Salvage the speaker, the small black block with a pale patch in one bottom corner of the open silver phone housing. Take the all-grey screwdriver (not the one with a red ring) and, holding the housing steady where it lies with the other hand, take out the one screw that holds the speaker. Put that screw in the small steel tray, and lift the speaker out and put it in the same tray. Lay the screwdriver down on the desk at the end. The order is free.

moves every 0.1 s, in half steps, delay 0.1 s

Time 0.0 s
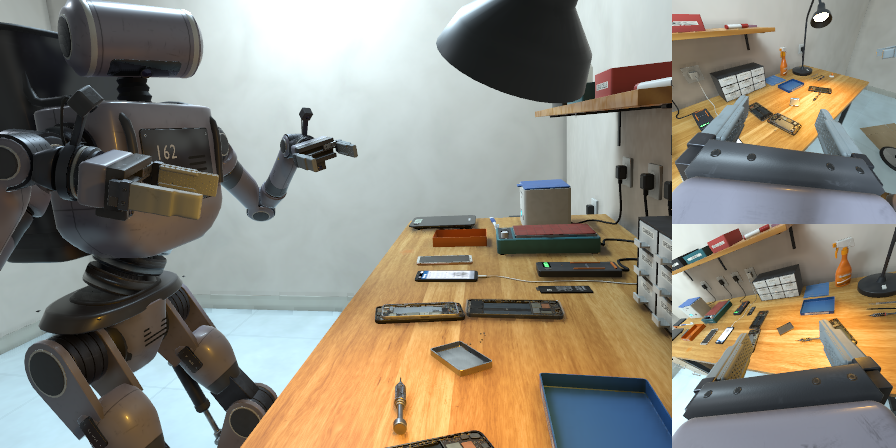C511 R459516396595529508505513401094e359555394 L497514518547515413412520457094e438548614

hold
R500504500 L500504500
R500518500e500518500 L500518500e500518500
R500534500e500536498 L500534500e502536500
R500548500e500548500 L500548500e500548500
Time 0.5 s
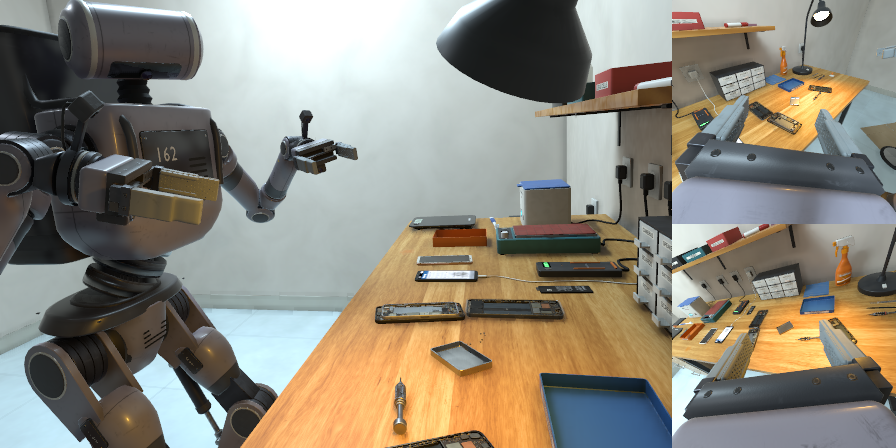C511 R458519396595529508505513401094e359556395 L497517518547515413412520457094e438549614

R500554500e497552508 L500554500e492550499
R500552500e496548510 L500552500e492548499
R500546500e497544504 L500546500e496544499
R500542500e500542498 L500542500e500542500
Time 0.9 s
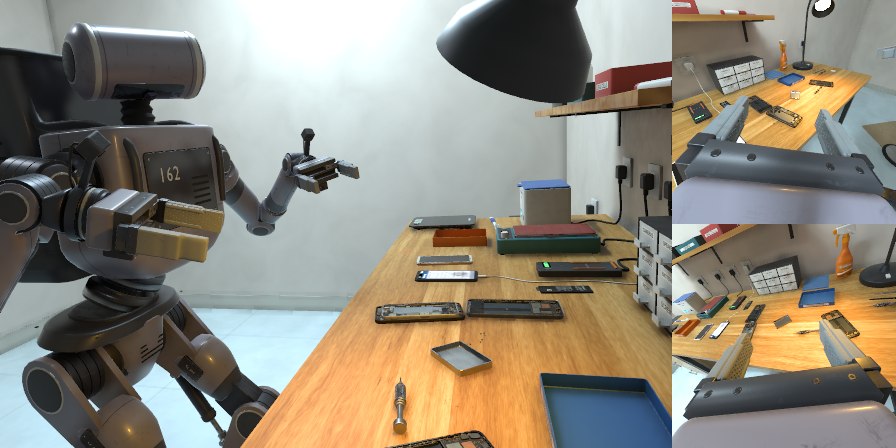C511 R459529396595529508505513401094e359567396 L497528518547515413412520457094e437559614

R500542500e500542498 L500542500e502542500
R500538500e503540494 L500538500e504540501
R500528500e506534487 L500528500e512534502
hold
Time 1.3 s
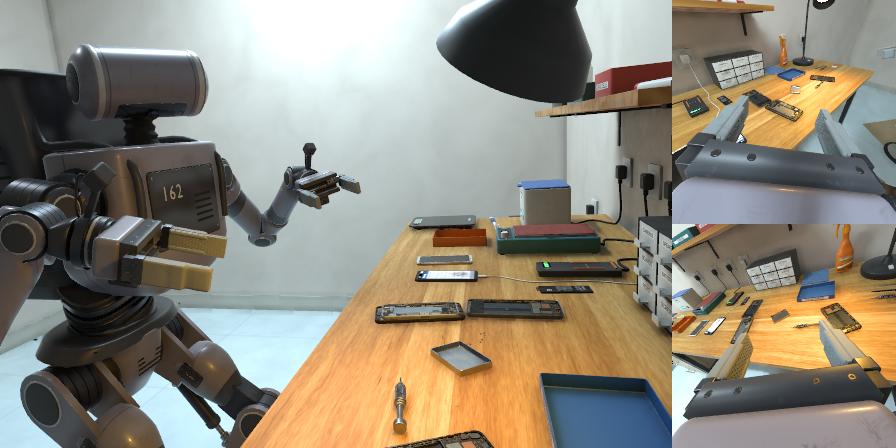C511 R459538396595529508505513401094e359575396 L497536518547515413412520457094e437568614

hold
hold
hold
hold
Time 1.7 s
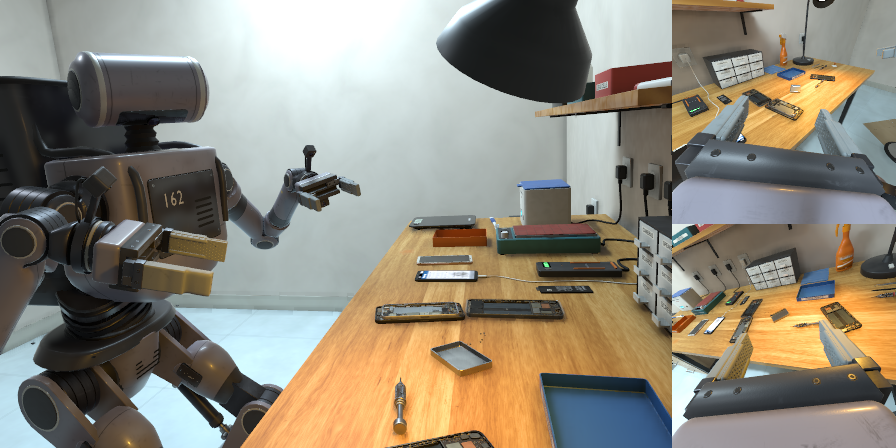C511 R458538396595529508505513401094e359577394 L497537518547515413412520457094e438570614

R516506501493488507460
R534512501486476512460
R543516499484472514460
R540516500484472514500
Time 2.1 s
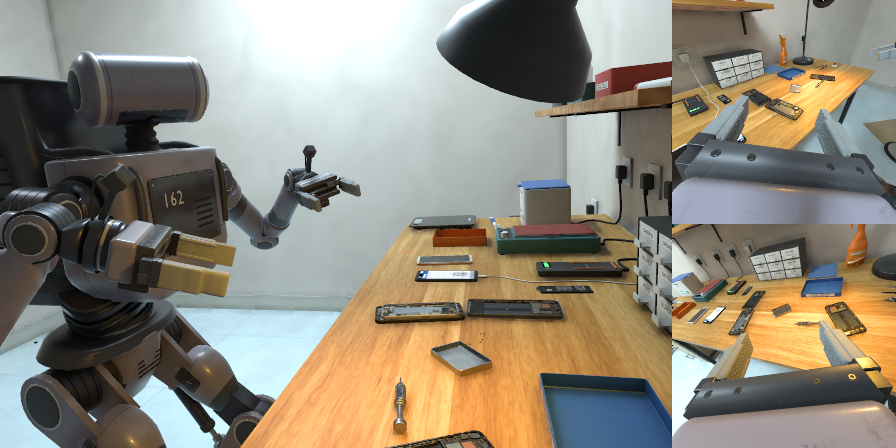C511 R463540396592535516515507401083e361574389 L497537518547515413412520457094e438570614

R540514500483472516473
R540514500483472516500
R538514500482472513500
R538514500482472513500
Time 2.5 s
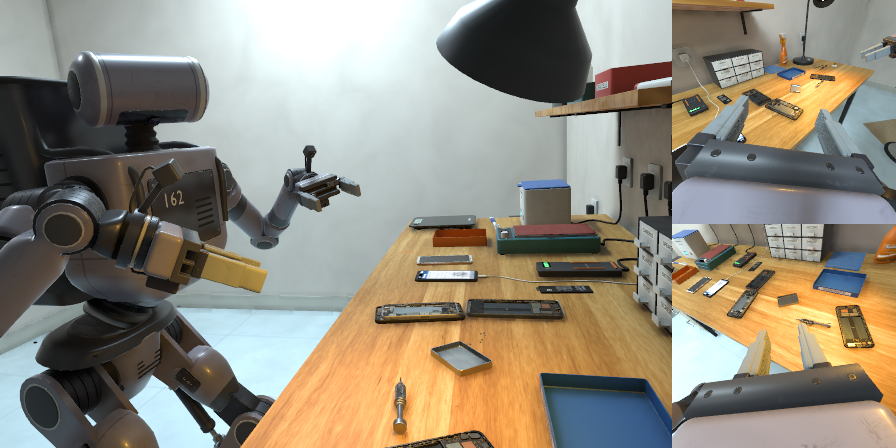C511 R471543396583547530534498406040e367562379 L497537518547515413412520457094e438570614

R539514498483472516500
R539516496483472516500
R537516496484472514500
R537516498484472514500
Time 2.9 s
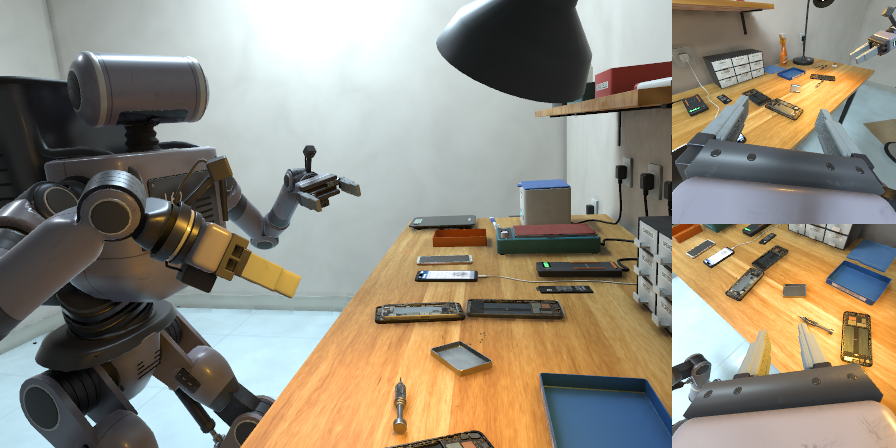C511 R479546395570560539553491416040e378552373 L497537518547515413412520457094e438570614

R538514500483472516500
R539514498481472515500
R539514496482472513500
R537516496484472514500
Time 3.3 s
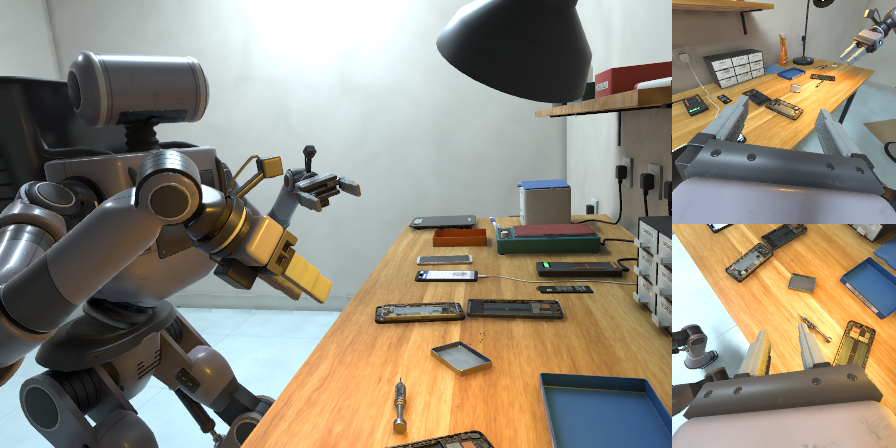C511 R487549395555571544571488430040e395550373 L497537518547515413412520456094e438570614

R537514496483472516500
R537514496481474515500
R537514496482474513500
R537514496484472514500
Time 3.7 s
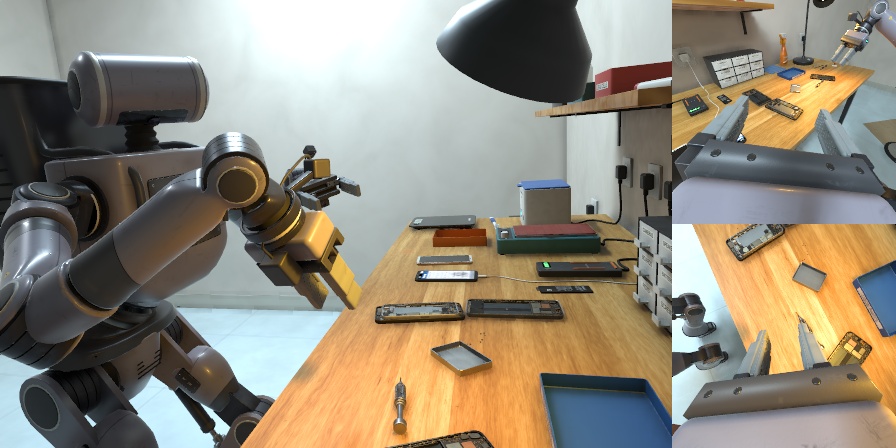C511 R495552394538582544584489447040e411544377 L497537518547515413412520456094e438570614

R537514494483472516500
R537514494481472515500
R534516493482472513500
R531518495482472513500
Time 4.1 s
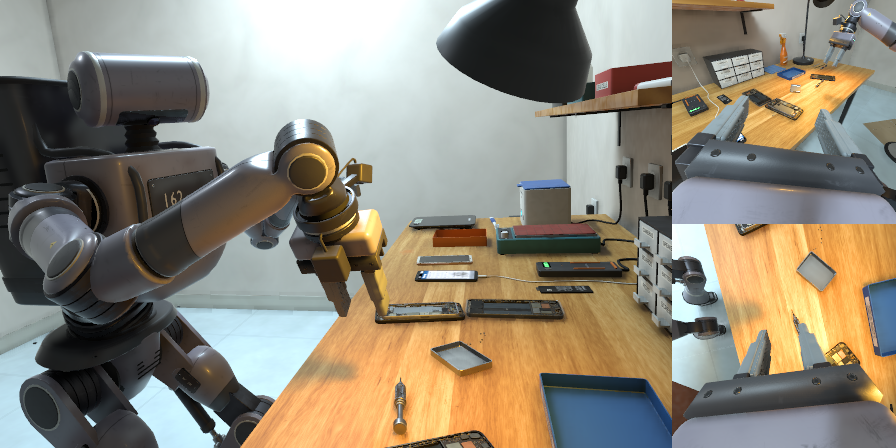C511 R503555393520590540594494467040e426535384 L497537518547515413412520457094e438570614

R529524495482474513500
R527534496484476512500
R521560497491486509500
R516582503495496503500
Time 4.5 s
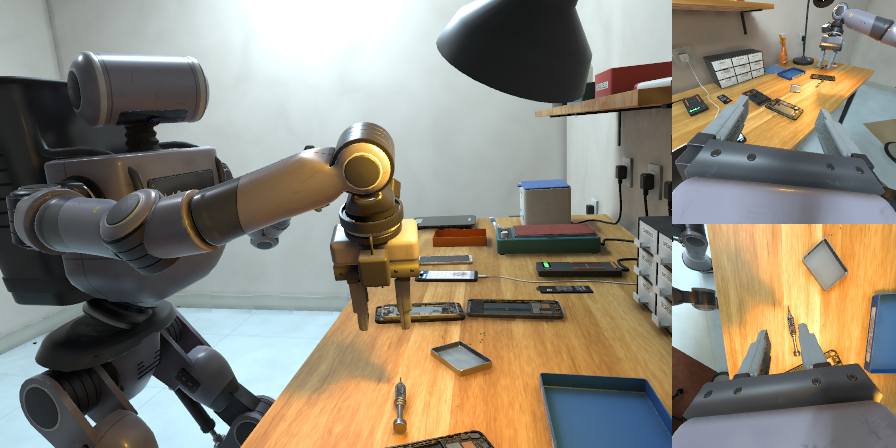C511 R509561392505595532599500486040e438525396 L497537518547515413412520457094e438570614

R508584503
R503570505
R502538502
hold
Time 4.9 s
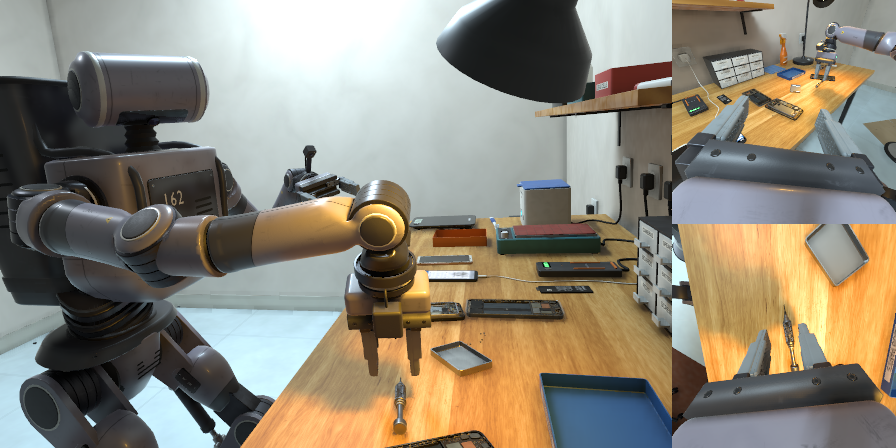C511 R510576393504595531599500486040e440530399 L497537518547515413412520457094e438570614

R500500500
R500500500
R500502498500500500492
R502510498
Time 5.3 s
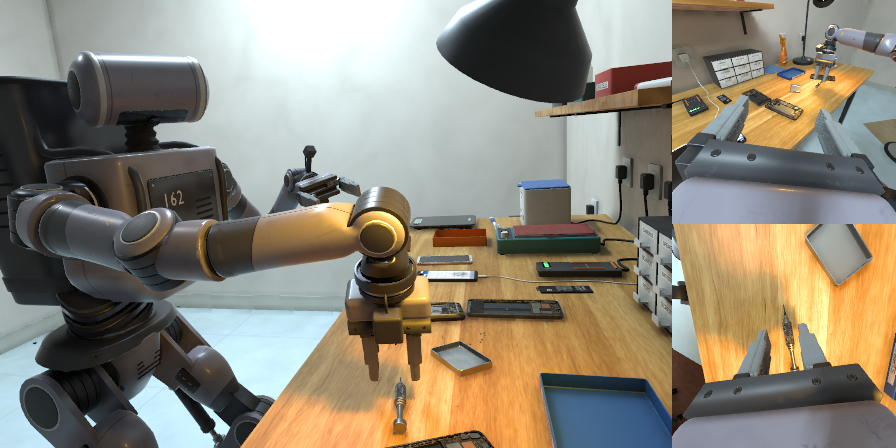C511 R510577393504595531599500486040e440532398 L497537518547515413412520457094e438570614

R505520497
R505526495
R507522495
R503514496
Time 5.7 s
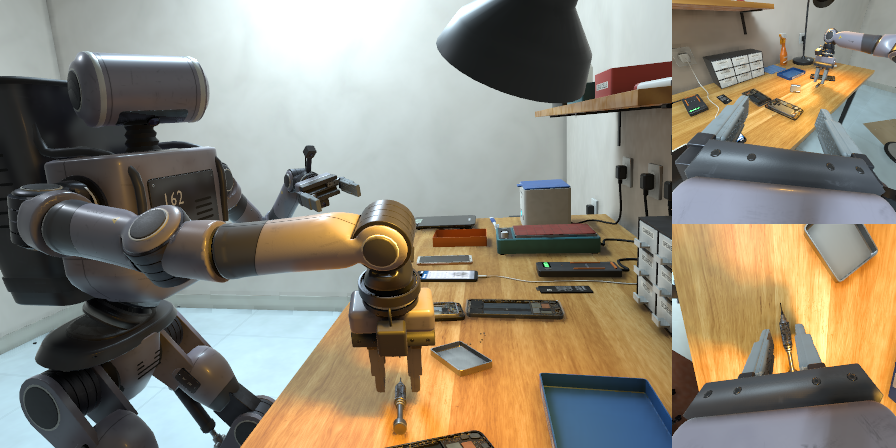C511 R511581392504595531599500486032e441531401 L497537518547515413412520457094e438570614

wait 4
R500500500
hold
hold
R500502500
R500506500
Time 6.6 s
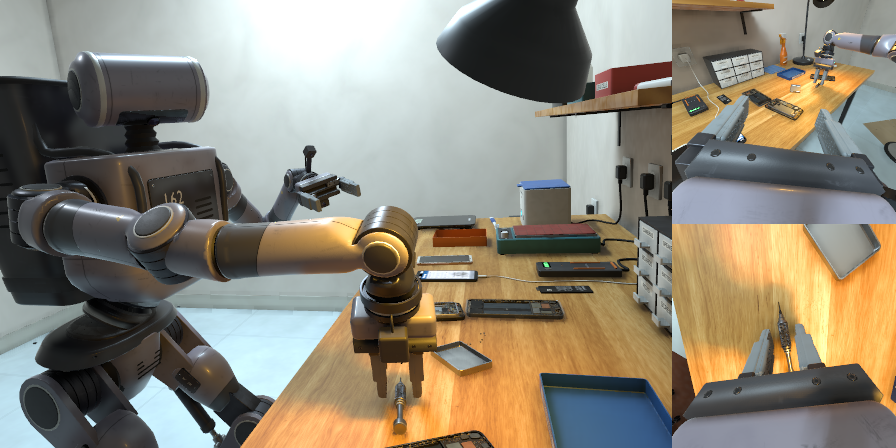C511 R511582392504595531599500486032e442531402 L497537518547515413412520457094e438570614

R500510500
R500510500500502500500
R500508500
R500508500
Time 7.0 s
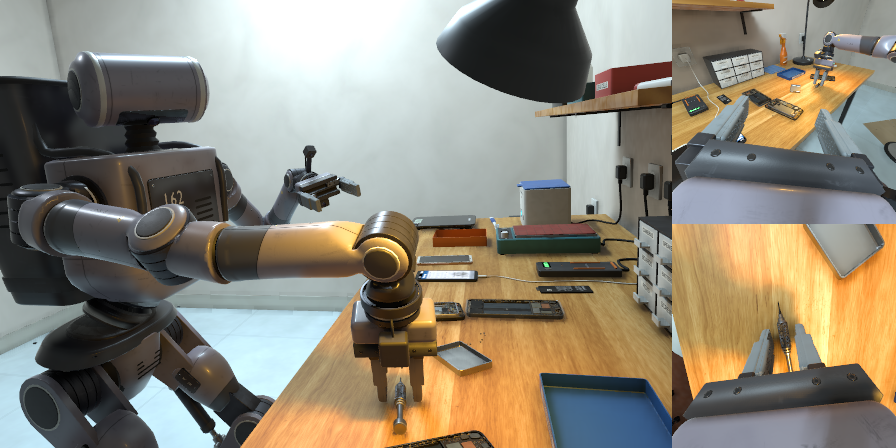C511 R511584392504595530599500485032e442531402 L497537518547515413412520457094e438570614

R502510500
R502510500
R500500500
hold
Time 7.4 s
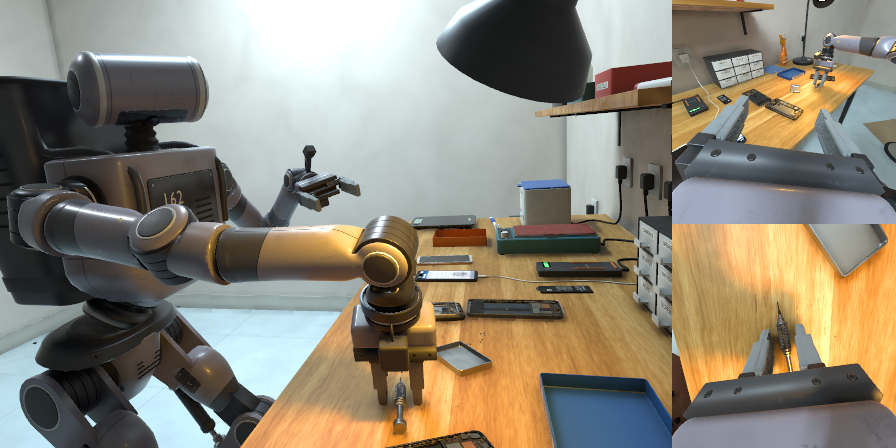C511 R511585392505595531599500485032e443531403 L497537519547515413412520457094e438570614

hold
hold
hold
hold
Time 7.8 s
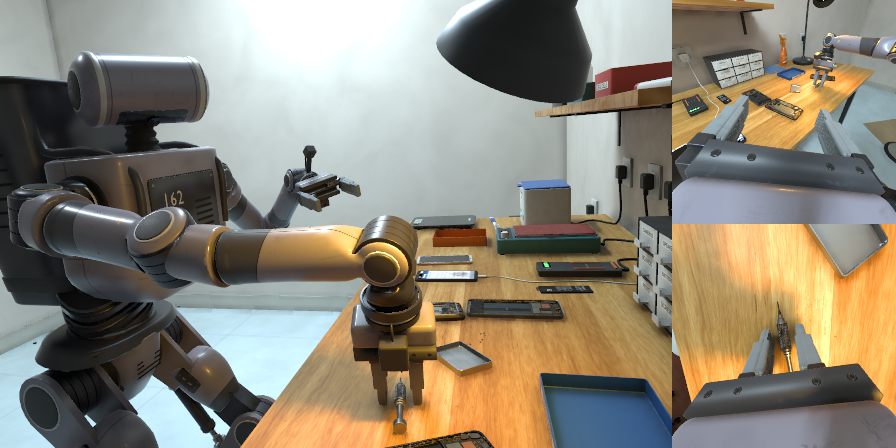C511 R511585392505595530599500485032e442532402 L497537518547515413412520457094e438570614

R502500500500500500468
R502498500
hold
hold
